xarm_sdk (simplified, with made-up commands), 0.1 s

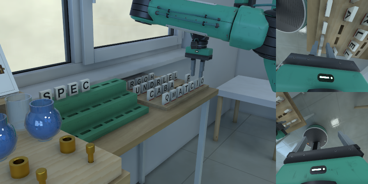R 468 -238 265, 0 0 -100, 0 -100 0, 110. L 501 29 51, 1 0 -100, 97 23 1, 28. Base. Camera -267 1002 369, 73 -60 -32, -63 -78 2
right.set_servo_cartesian([467.5, -237.7, 265.3, -180.0, 0.1, 0.0])
right.set_gripper_position(850)
left.set_servo_cartesian([500.7, 28.6, 51.3, 179.7, 0.0, 103.5])
left.set_gripper_position(214)
base.move(0.0, 0.0, 0.0)

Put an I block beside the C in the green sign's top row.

right.set_servo_cartesian([467.4, -237.6, 265.3, -180.0, 0.1, 0.0])
left.set_servo_cartesian([501.7, 30.3, 50.8, 179.7, 0.1, 103.5])
